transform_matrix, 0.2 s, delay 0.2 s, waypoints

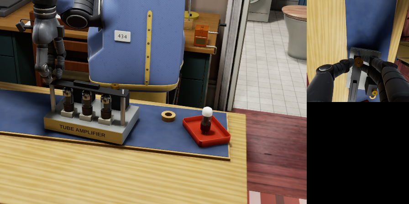R 622 -237 188, 0 1 -100, -98 19 1, 16, tips 0 -20 176, 15 18 178, -15 17 178. Camera 1725 33 725, -87 3 -49, 1 100 5
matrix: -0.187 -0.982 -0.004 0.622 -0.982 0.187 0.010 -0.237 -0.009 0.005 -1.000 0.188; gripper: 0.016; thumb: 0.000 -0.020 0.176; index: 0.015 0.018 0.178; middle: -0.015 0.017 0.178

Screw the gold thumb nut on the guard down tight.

matrix: -0.817 -0.576 -0.004 0.620 -0.576 0.817 0.007 -0.239 0.000 0.008 -1.000 0.188; gripper: 0.002; thumb: 0.000 -0.008 0.171; index: 0.015 0.009 0.174; middle: -0.015 0.008 0.174
